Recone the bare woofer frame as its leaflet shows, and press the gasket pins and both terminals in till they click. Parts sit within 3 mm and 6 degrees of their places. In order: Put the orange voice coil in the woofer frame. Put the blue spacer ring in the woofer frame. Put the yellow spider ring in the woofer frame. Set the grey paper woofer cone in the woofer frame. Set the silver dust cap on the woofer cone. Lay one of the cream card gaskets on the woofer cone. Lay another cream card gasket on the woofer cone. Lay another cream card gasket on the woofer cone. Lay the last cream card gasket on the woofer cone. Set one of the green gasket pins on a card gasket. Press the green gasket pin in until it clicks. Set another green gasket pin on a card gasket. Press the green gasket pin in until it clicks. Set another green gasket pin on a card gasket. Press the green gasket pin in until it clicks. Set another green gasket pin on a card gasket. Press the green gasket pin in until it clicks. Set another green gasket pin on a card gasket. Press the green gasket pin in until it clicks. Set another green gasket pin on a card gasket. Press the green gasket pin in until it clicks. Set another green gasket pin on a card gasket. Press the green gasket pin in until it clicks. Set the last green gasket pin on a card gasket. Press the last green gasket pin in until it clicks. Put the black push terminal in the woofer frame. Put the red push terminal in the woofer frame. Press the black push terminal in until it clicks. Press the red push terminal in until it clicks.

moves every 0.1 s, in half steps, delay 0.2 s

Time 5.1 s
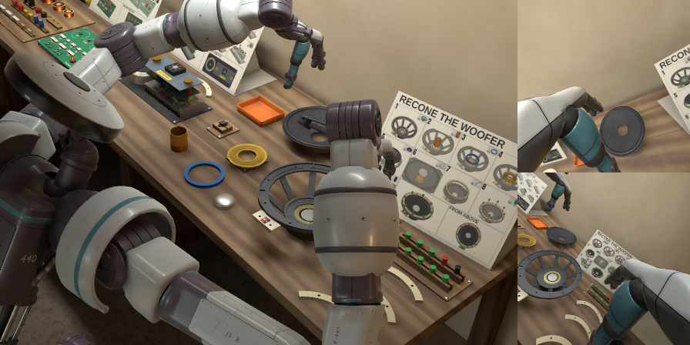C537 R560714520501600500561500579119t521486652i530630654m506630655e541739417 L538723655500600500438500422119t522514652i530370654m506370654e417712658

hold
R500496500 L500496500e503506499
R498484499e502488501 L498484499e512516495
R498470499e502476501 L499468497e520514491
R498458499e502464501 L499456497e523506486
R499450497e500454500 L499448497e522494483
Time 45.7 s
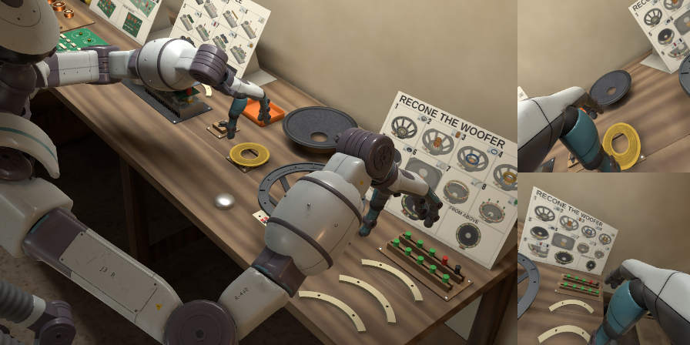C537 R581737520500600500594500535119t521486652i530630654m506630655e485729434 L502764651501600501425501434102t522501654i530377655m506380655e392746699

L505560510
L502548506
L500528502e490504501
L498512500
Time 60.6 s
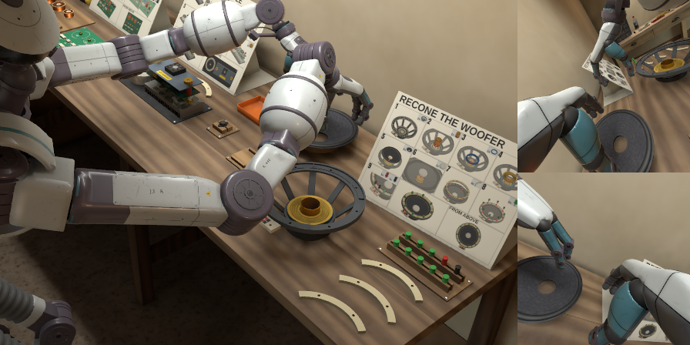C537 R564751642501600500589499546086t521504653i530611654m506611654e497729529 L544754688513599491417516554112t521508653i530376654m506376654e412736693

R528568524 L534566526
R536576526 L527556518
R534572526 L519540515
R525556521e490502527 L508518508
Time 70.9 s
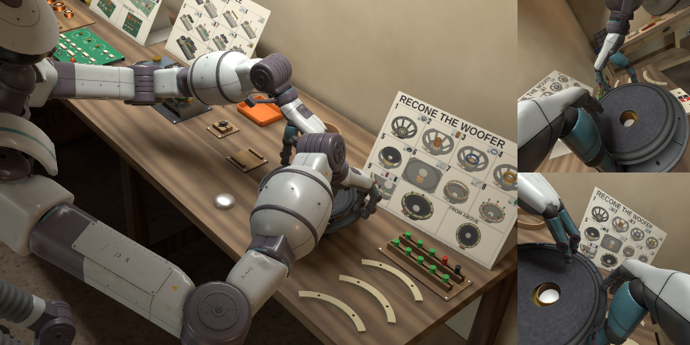C537 R560762555494600499588506548092t521501653i531612655m506614654e490729443 L540757601507599489416512554111t524506654i530374654m506374654e426749677

R509444489i500499500e508470500 L456480503500464504500t497493499i500509500m500509500
R522454471500504498500i501497500e499476488 L436492504502450504500t499491499i500510500m500510500
R541468449500506496500 L424496503502440504500t500491499i500510500m500511500
R562472428502506496500 L420500499502436506500t500491500i500510500m500511500
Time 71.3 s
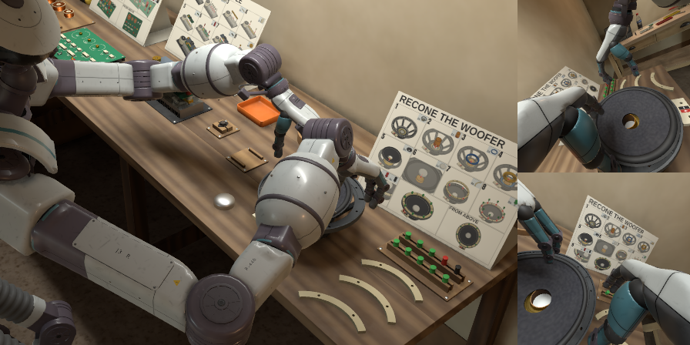C537 R562751553494600498588506547095t521501653i529617654m506615654e491724443 L534752601507599490408510538098t521500654i530382654m506381654e424747680

R571474418502506496500 L420500497502436506500t500494500i500511500m500511500
R569474420502508494500 L420498501504436506500t500495500i500506500m500505500e506502496
R558478432502506494500e491484477 L418500503504434508500t500496500i500504500m500505500e517502489
R541482451502504496500 L420500503504434508500t500496500e527484488
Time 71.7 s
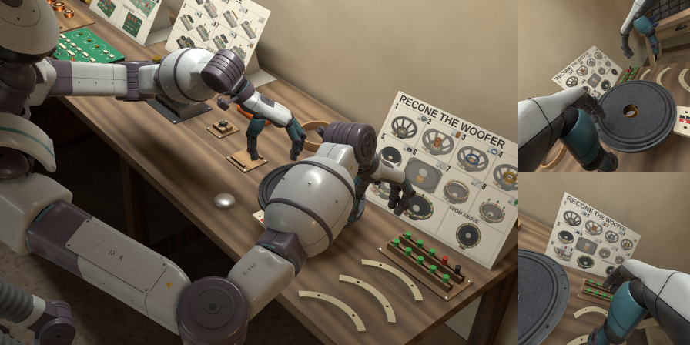C537 R575745538497600499590503543094t521501653i530615654m506615654e489721438 L517752602507600494401507493075t522491653i530396654m506395654e419750683

R528486468500504496500 L424502501504438508500t500498500i500503500m500502500e534454498
R515494483 L440506500504448508500i500501500e535422514
L458512501502460508500t500499500e532388526
R500500500500500500500 L468514502502466508500i500499500e530366528
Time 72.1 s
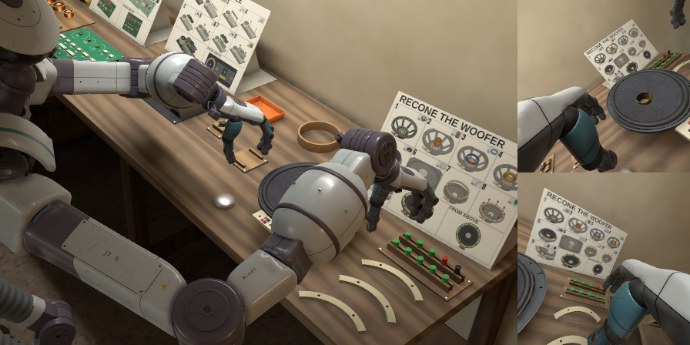C537 R583742528500600500592500540094t521501653i530615654m506615654e488718434 L499752602506600498416504446069t522487653i530399655m506398654e424742683

L468518504502466508500e529364518
L464532502502464506500e526390506
L464546502502468506500e520418503
R500502500 L472558502500482504500e510440501
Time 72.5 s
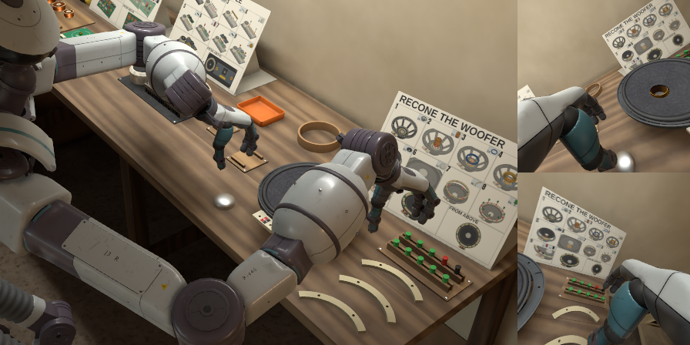C537 R583742528500600500592500540094t521501653i530615654m506615654e488718434 L492757603503600501433502426068t522487653i530398654m506398654e429717688

L480566503e502456504
L486572503e504462500
L490572501e508466498
L496556500e510474493
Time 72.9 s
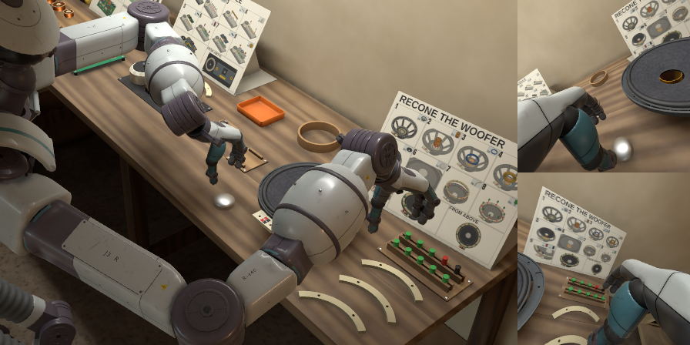C537 R583742528500600500592500540094t521501653i530615654m506615654e488718434 L487771603501600501439502421068t522487653i530398654m506398654e431707688

L498540500e506494496
L500520500
hold
hold
